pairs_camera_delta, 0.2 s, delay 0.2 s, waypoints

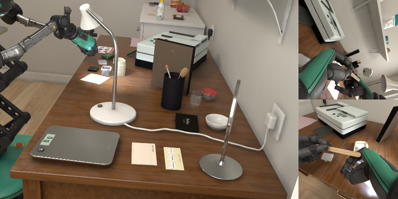R -282 -213 1509, -13 55 82, 99 6 12, 5, tips 16 38 122, 23 58 124, 6 58 123, -10 40 62, -21 39 56. L -279 -310 1534, 35 22 -91, -93 -6 -37, 0, tips 14 -45 123, 24 -50 124, 6 -55 126, -11 -43 56, -22 -42 51. Base. Camera 529, 9 -91 -41

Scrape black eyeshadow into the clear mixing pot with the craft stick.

R: position x=-4 y=-10 z=-15 rotation rx=+14.6 ry=-2.3 rz=-0.7 grip=+13 thumb thumb_x=-1 thumb_y=-8 thumb_z=+2 index index_x=+1 index_y=+5 index_z=+2 middle middle_x=+1 middle_y=+6 middle_z=+2 ring ring_x=+0 ring_y=+0 ring_z=+3 little little_x=+0 little_y=+0 little_z=+3 | L: position x=-11 y=-9 z=-17 rotation rx=+0.4 ry=+7.9 rz=-1.6 grip=+1 thumb thumb_x=+1 thumb_y=-10 thumb_z=-4 index index_x=-2 index_y=+5 index_z=-2 middle middle_x=+0 middle_y=+6 middle_z=-3 ring ring_x=+0 ring_y=+1 ring_z=+0 little little_x=+1 little_y=+1 little_z=+1 | base forward=+0 left=+0 turn_left=+0.0
